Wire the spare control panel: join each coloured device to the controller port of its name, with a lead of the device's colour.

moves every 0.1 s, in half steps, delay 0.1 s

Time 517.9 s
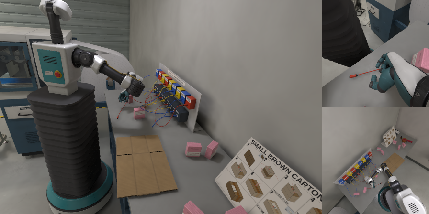C529 R437674567494577437417532547013t517527607i517567608m507543574r490540566l478539559e468612513

R489540395510434533500
R490536416518434532500
R488528447525440527500
R488520473527450521500
R489512491523462516500
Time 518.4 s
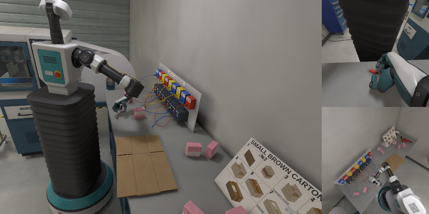C529 R435684546506585448400505496013t517527607i517567608m507543574r490540566l478539559e468610504

R493508499520472510500
R496504502511486506500
hold
R499498502500500500500
hold
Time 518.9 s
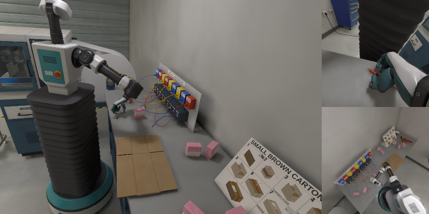C529 R434686546508591460402500480013t517527607i517567608m507543574r490540566l478539559e466611503

hold
R496504502500510500500
R497510500500520500500
R498514499500526500500
R497514500500526500500
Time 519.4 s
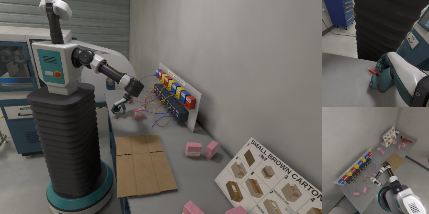C529 R434688545505591459401500488013t517527607i517567608m507543574r490540566l478539559e468609503

R497514500500526500500
R496514499501524498500
R494518501501516498500
R492520501
R490518503
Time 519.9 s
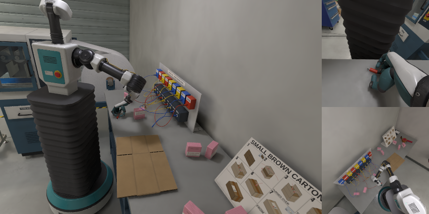C529 R433692545497591460400500507013t517527607i517567608m507543574r490540566l478539559e470602503

R492516501
R493510502
R495506503
hold
hold
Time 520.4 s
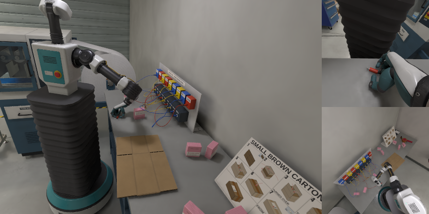C529 R432695545497591460400500507013t518526606i517567607m507543574r490540566l478539559e465612499

hold
Rt499505500i500496500
hold
Ri500496500
Ri500496500
Ri500496501
